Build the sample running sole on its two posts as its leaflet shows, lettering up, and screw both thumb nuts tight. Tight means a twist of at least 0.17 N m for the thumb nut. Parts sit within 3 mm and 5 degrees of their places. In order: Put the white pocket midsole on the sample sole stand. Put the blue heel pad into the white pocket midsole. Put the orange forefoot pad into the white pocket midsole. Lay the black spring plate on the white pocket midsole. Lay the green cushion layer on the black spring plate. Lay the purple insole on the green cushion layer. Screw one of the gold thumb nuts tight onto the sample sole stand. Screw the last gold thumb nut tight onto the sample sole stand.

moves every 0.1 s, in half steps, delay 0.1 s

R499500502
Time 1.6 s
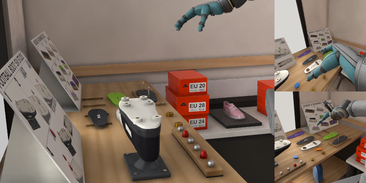C514 R540524550439568459441495580081t513490603i518589604m503589605e663483552

hold
R492502502502498497500
R482504502504494493500
R472510503508490488500e462484506
R462516504510486485500e446480505
R449522505512480482500e431478507
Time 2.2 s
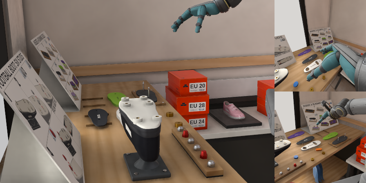C514 R537525550444572459437496578081t513490603i518589604m503589605e659482553

R438528507514474478500e414478515
R430538512517470478500e399482520
R424548514518466476500e388488522
R417558517520460477500
R414570522519456479500
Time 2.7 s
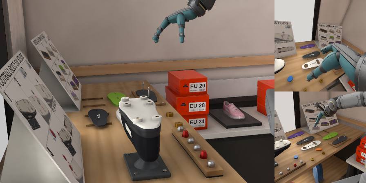C514 R523534551468585459421500561081t513490603i518589604m503589605e639477556

R413580527518454483500
R415590531516452487500
R419596533515452491500e378546530
R426602533515452495500e386556528
R431604532516454498500e398562524
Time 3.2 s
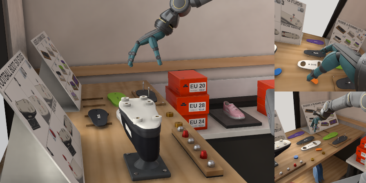C514 R504554558494593464404505528081t513490603i518589604m503589605e609483563

R441602531515458503500e410566524
R451594530514462504500e424566522
R462584525510466507500e440560518
R470572521510472507500e451554516
R477558516507478507500e465542513
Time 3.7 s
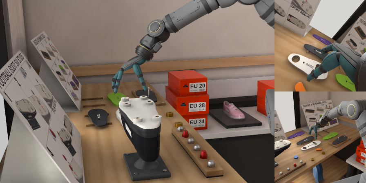C514 R493576564503597474400502497081t513490603i518589604m503589605e589498568

R487540513507486504500e477530509
R493520507503492502500e488516504
Re496506502
hold
hold
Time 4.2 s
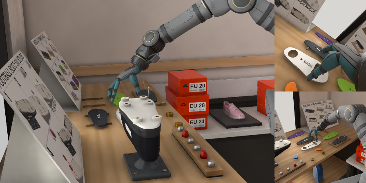C514 R490583566503598478401500488081t513490603i518589604m503589605e584504569

hold
hold
hold
R502498501
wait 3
R501518498
R503538495499500502500
R504554493
R504556493
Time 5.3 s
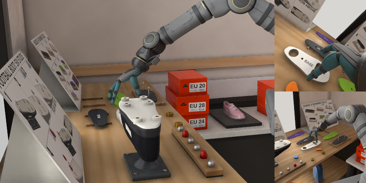C514 R490585566503597478401500488081t513490603i518589604m503589605e584505570

R503548492
R502534494
R499518497
R500508500
hold
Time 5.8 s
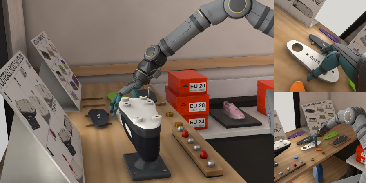C514 R491595564502597478401500488081t513490603i518589604m503589605e581509572

hold
hold
Rt500505501i500495501m500495500
hold
Ri500495501m500495500
Rt500506500i500495500m500495500
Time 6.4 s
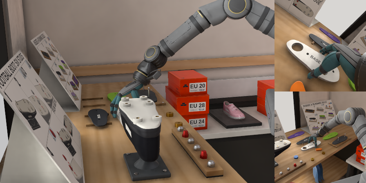C514 R491596564502597478401500488078t513494604i518584605m503585605e581509572

Ri500495500m500495500
Rt500505500i500496500m500495500
Rt500505500i500496500m500495500
Rt500503500i500496500m500499500
Rt500501500i500496500
Rt500506501i500499500m500498500
Rt500514501i500494501m500495500
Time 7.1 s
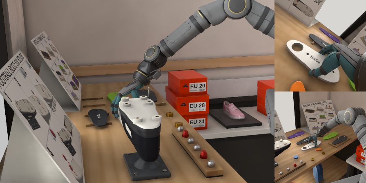C514 R491596564502597478401500488066t513500604i518577605m503580605e581509572

Rt501522500i500489501m500493500
Rt501521499i500487500m500492500
hold
R501488506
R503472514t500520499
R506454528i499488500
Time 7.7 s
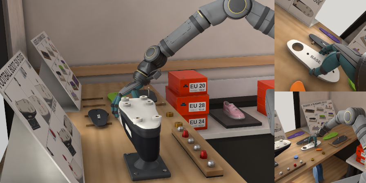C514 R491595564502597478401500488063t513502605i518576606m503579605e581509572

R509442544
R515436565500498500500
R522434584
R525440600498496499500
R530450611
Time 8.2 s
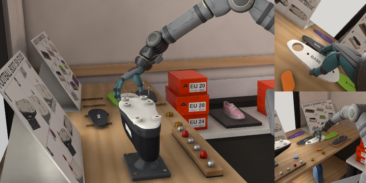C514 R493583576502597478401499488063t513502605i517576606m503579605e586503575

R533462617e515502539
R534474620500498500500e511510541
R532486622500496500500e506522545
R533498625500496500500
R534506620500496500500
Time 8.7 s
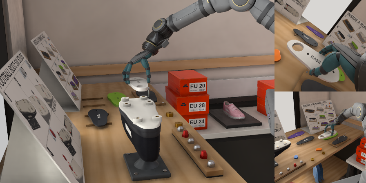C514 R501574602503597477401500485063t513502605i517576606m503579605e590504585

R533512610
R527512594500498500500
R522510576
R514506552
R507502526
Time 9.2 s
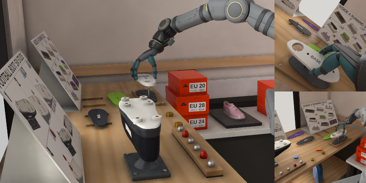C514 R507576626504597477401500483063t513502605i517576606m503579605e590514596

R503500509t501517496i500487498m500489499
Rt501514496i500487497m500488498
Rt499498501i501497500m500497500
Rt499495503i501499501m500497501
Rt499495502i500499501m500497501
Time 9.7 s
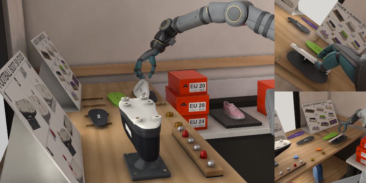C514 R508577629503597477401500483018t514529602i517556604m503563604e590517598

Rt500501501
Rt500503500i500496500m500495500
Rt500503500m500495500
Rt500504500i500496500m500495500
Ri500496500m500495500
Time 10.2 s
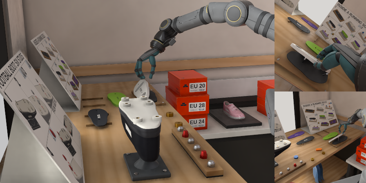C514 R508577629503597477401500483017t513526604i518553605m504558605e590516598

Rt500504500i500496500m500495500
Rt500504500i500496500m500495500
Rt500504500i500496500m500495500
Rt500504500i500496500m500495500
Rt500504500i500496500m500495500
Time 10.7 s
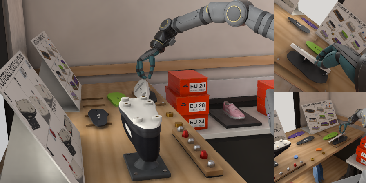C514 R508577629503597477401500483005t513532604i518547605m504551605e590516598

R497492498501500498500t500493500i500507500m500504500
R491480496508500496500t500486500i500514500m500512500
R484468495513500492500t500481500i500519500m500514500
R483462496517500489500t500481500i500519500m500516500
R486468496514500490500t500481500i500518500m500518500
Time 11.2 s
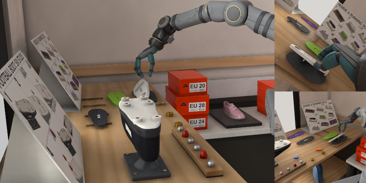C514 R507574629506598481401503483023t513522605i518558605m503558605e589516596

R492480497t500481500i500517500m500520500
Rt500482500i500517500m500519500
Rt500487499i500510500m500513500
Ri500506499
Rt500497499
